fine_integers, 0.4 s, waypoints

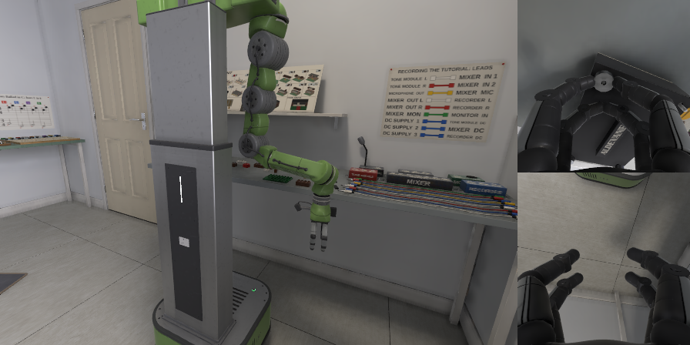R 36 -434 660, 0 0 -100, 98 22 0, 60, tips 18 -38 147, 18 38 147, -18 38 147, -18 -38 147. L 475 441 867, -2 7 -100, -94 -34 0, 19, tips 18 17 146, 18 -18 146, -18 -5 142, -18 5 141. Base. Camera -763 -577 1107, 87 42 -24, 44 -90 2
3597,-43434,66016,19657,24490,13,6001,1844,-3814,14659,1842,3787,14676,-1842,3787,14676,-1842,-3789,14676,47518,44069,86651,-25362,17836,907,1908,1836,1707,14551,1842,-1801,14597,-1842,-544,14167,-1842,514,14141,0,0,0

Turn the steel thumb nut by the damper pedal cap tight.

3584,-43450,66004,19659,24491,25,6005,1844,-3858,14664,1842,3821,14679,-1842,3822,14679,-1842,-3823,14679,49092,43918,86656,-14703,27032,442,463,1841,537,14167,1842,95,13900,-1842,-72,13997,-1842,51,13969,-9,19,1
